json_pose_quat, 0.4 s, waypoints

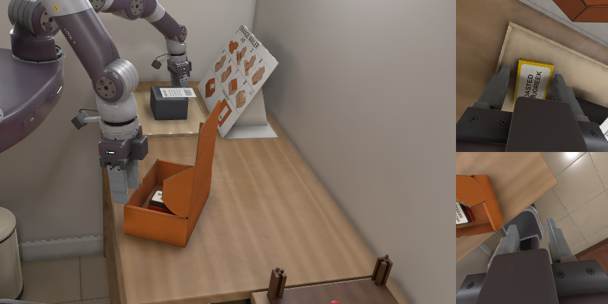R 390 -251 214, 9 -1 -100, -16 -99 0, 44. L 382 668 32, 13 5 -99, 51 -86 2, 67. Base. Camera 574 -1072 788, 0 87 -49, 99 5 11
{"right": {"position": [0.390, -0.251, 0.214], "rotation": [0.002, 0.996, -0.080, 0.047], "gripper": 0.044}, "left": {"position": [0.382, 0.668, 0.032], "rotation": [0.009, -0.962, -0.263, -0.068], "gripper": 0.067}, "base": [0.000, 0.000, 0.000]}

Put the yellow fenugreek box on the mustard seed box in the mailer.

{"right": {"rotation": [0.001, 0.996, -0.077, 0.047]}, "left": {"position": [0.383, 0.668, 0.027], "rotation": [0.010, -0.962, -0.264, -0.070]}}
